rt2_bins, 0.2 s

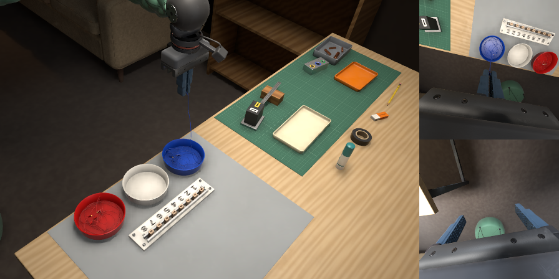R 831 -179 151, 0 0 -100, 0 -100 0, 110. L 899 551 245, 0 0 -100, -8 -100 0, 5. Camera 1343 -24 819, -37 60 -71, 80 60 9

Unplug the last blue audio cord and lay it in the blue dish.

0 128 128 128 128 128 128 0 129 128 103 128 128 128 255
